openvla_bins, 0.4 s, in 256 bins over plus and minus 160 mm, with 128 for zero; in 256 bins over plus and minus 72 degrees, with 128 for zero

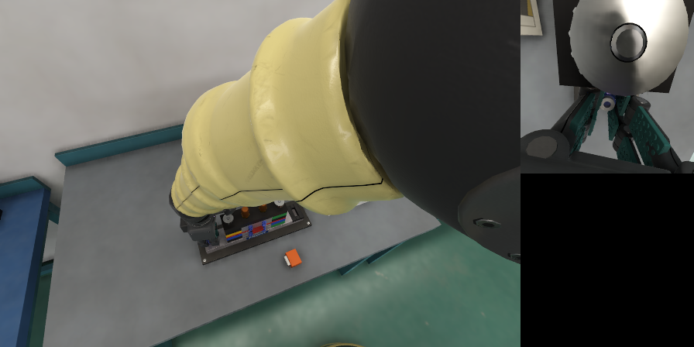R -143 181 660, -2 58 82, 14 81 -57, 15. Base. Camera 1544, 2 -58 -82

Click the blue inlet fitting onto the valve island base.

128 128 128 128 128 128 59 128 128 128
